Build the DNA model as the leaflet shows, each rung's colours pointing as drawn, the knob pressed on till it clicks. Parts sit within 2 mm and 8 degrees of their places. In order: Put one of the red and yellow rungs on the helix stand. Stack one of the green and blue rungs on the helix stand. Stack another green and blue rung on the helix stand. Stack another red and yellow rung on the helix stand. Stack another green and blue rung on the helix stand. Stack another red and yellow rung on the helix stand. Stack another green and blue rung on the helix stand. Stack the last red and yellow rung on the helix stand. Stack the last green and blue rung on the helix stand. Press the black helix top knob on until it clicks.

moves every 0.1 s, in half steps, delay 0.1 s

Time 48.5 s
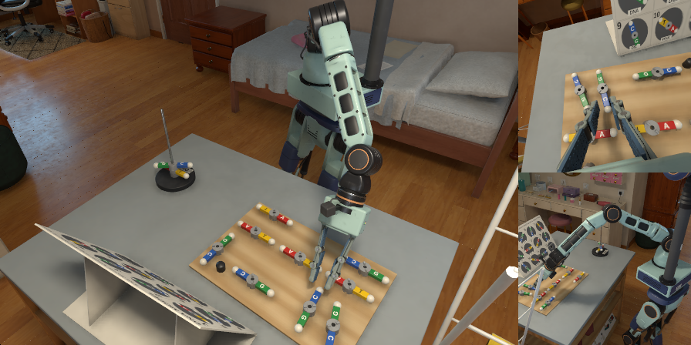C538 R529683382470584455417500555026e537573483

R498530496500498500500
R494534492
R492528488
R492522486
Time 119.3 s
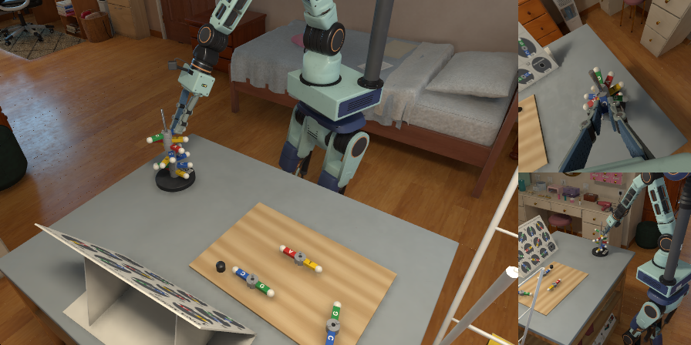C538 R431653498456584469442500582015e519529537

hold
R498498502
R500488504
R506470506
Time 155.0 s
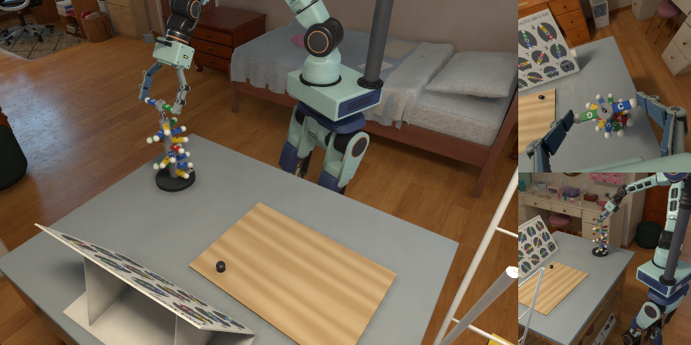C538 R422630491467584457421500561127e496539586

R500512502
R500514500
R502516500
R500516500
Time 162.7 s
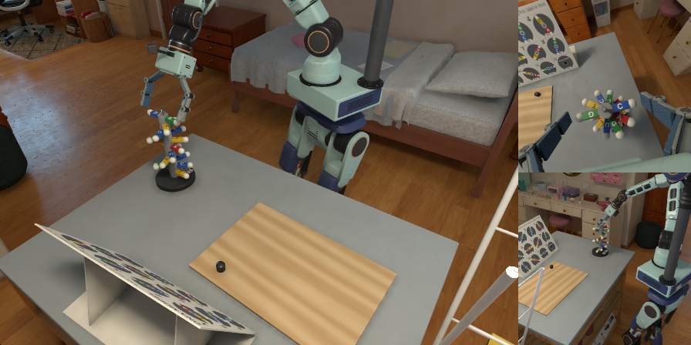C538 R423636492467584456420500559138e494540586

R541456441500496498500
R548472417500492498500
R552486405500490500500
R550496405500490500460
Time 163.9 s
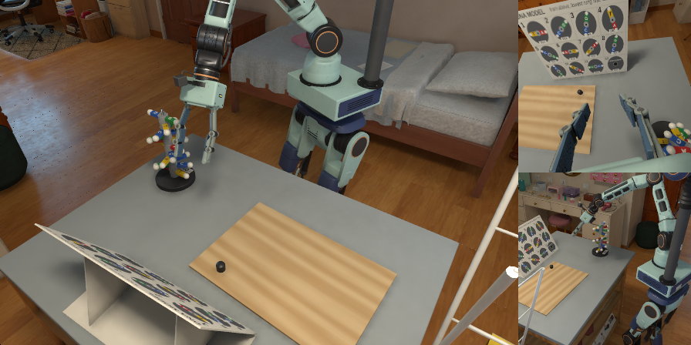C538 R453640442479584450408500538060e488543553

R535578437498484500500e481542432
R533580439500486500500
R533582437500488500500
R529582439498490502500
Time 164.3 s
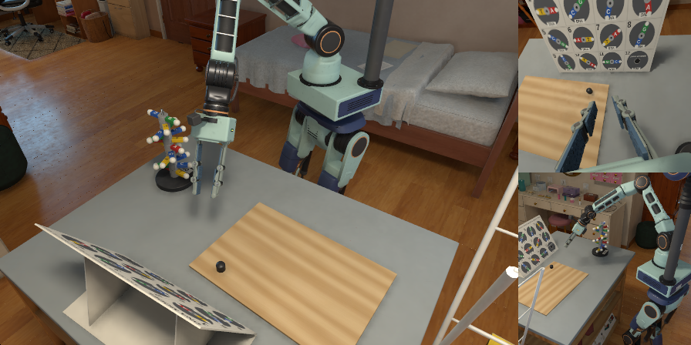C538 R461657427485584448404500527037e484553537

R525576445498492502500
R521566452500494500500
R513558458500496500500
R507550466498496502500
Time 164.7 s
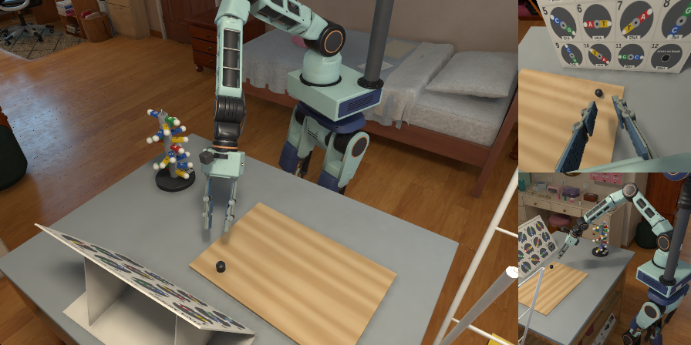C538 R468676413489584448402500521037e482567520

R503538472
R500530480
R500516490500498500500
hold
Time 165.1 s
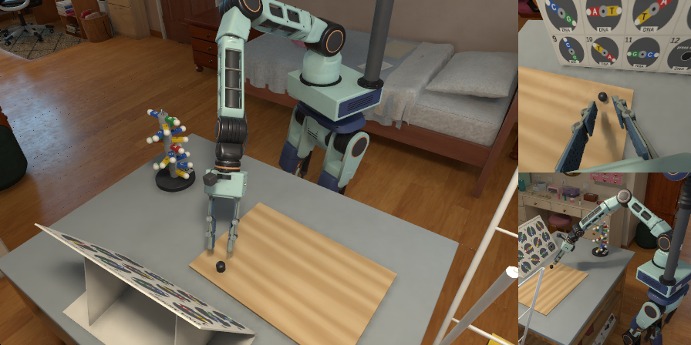C538 R469683408489584447402500519037e483572516

hold
hold
R502510486
R502522476
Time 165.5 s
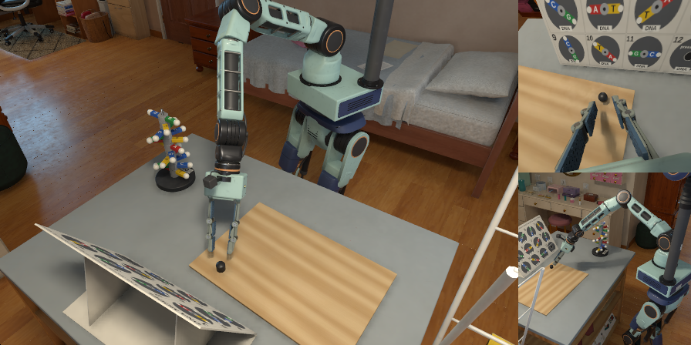C538 R469684408490584447402500518037e482573516

R502528476
R498526480
R498522484
R498520488
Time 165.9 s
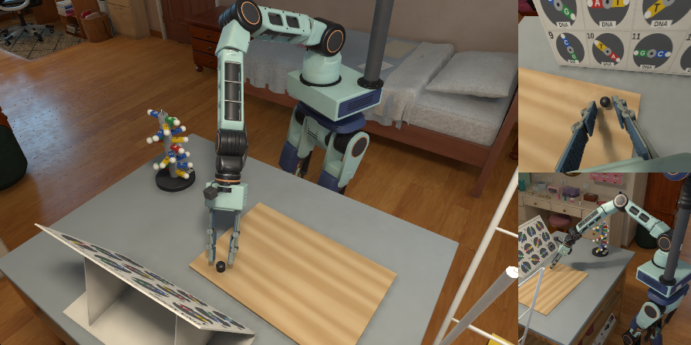C538 R469689403490584447402500519037e482580512

R498514490
R498510492
R500506496
hold
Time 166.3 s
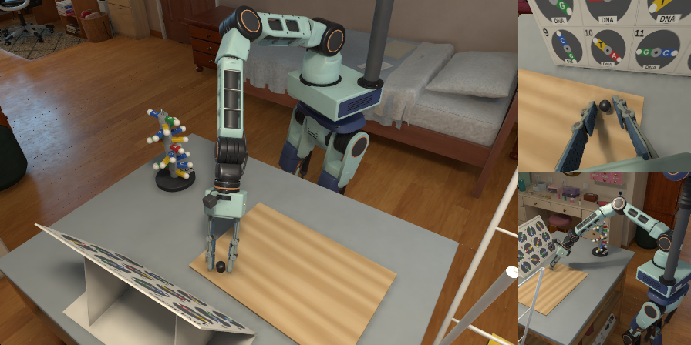C538 R468692400490584447402500519037e482584510

hold
R500502500500500500464
hold
hold
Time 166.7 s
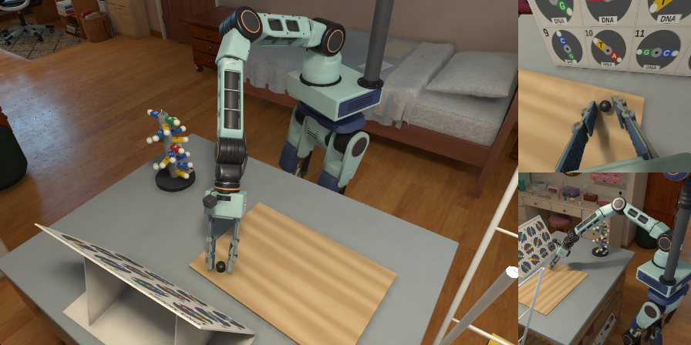C538 R468692400490584446402500519032e482584509

R500502500
hold
hold
R500498500
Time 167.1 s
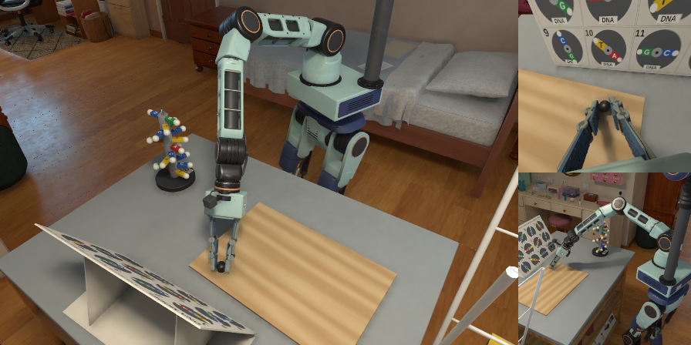C538 R468692400490584446402500519023e482584509

R500482500
R498460500500502500500
R496438506500506500500
R494422514500508500500
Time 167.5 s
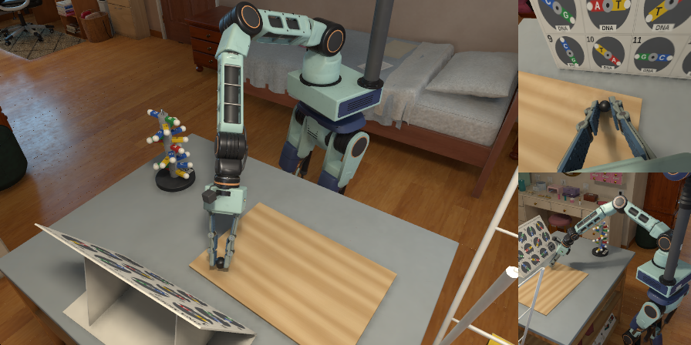C538 R468685401489584447402500521023e483578512

R485416536500514500500
R477418556500520498500
R473426569500524498500
R468432577502528500500e537414543
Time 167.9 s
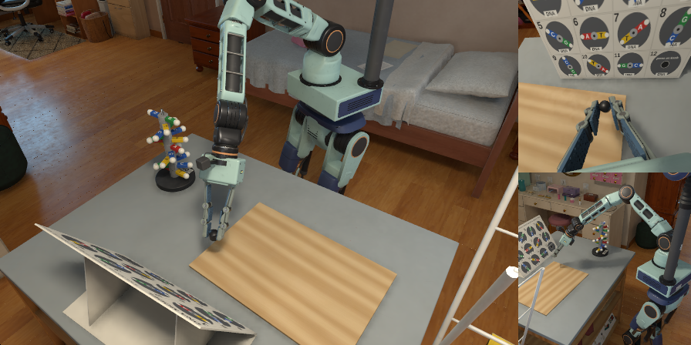C538 R464669410483583448405500532023e485565518

R468440579502532500500e547420537
R468444579502536500500
R471450575500536498500
R471452571500538498500
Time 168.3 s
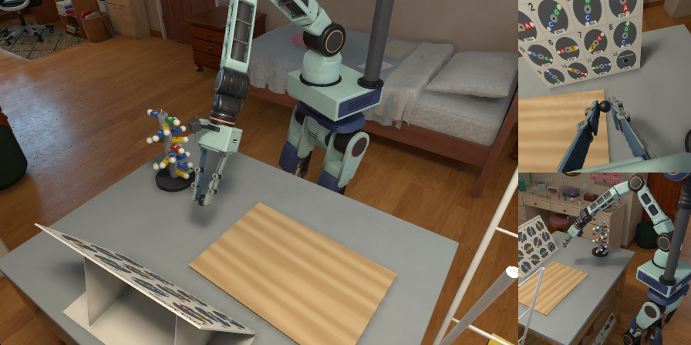C538 R458656427471584454416500554023e495548527

R471456569502538500500
R475456565502538500500
R475456563500538500500
R473458563500538500500
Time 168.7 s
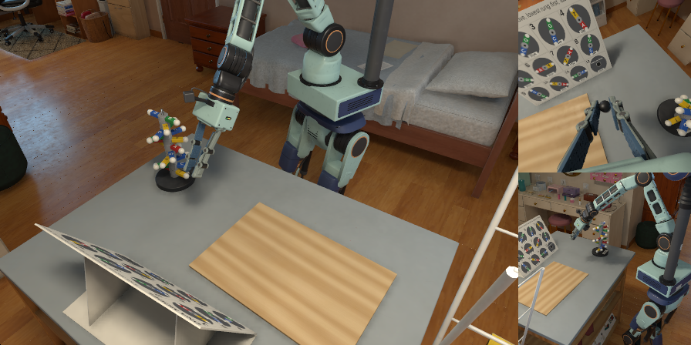C538 R452646442459584464434501575023e505537533

R473458565502538500500
R473456569502538500500
R471452575500536500500
R470450579500536500500
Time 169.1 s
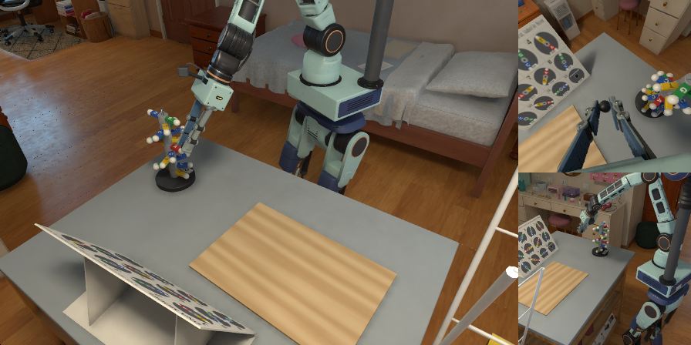C538 R446637456451584477458501591023e512531538

R468450585502534500500
R466456587502530500500
R466466585500524500500
R468476577500518500500
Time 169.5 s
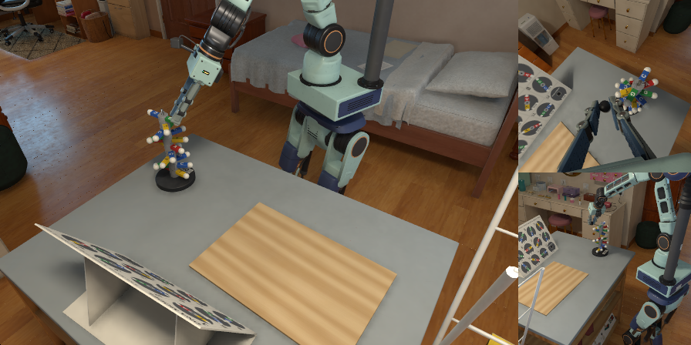C538 R439626475446584489481500598023e519526546

R471486565502514500500
R477494554502512500500
R481502544500510500500
R485502534500506500500
